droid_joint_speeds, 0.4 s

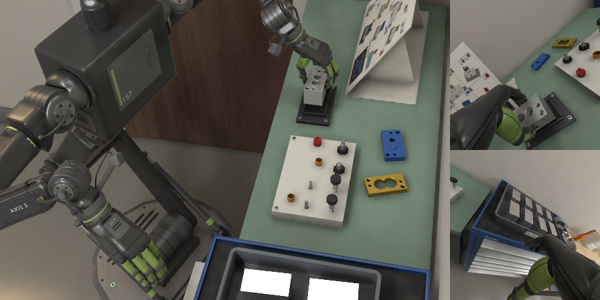R joints 13 83 9 125 76 -82 34, 402 -374 204, 0 0 -100, 100 0 0, 96, tips 15 -12 123, 21 106 124, 4 106 125, -13 107 122, -28 104 102. L joints 49 88 -56 134 49 -72 72, 391 358 87, 0 0 -100, -95 -31 0, 44, tips 15 -19 124, 24 -77 125, 7 -77 125, -10 -43 56, -22 -42 51. Torso joints 417. Base. Camera 1031 -796 1302, -44 51 -74, 82 57 -10

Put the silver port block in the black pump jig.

[0.00, 0.00, -0.01, 0.00, 0.00, 0.01, 0.00, 0.00, 0.000, 0.000, 0.000, 0.000, 0.000, 0.000, 0.000, 0.000, 0.000, 0.000, 0.000, 0.000, 0.000, 0.000, 0.000, -0.02, -0.10, -0.02, 0.00, -0.11, -0.09, 0.11, 0.70, 0.000, 0.000, 0.000, 0.000, 0.000, 0.000, 0.000, -0.003, 0.001, 0.000, 0.000, 0.000, 0.000, 0.000, 0.000, 0.000, 0.000, 0.000, 0.000]
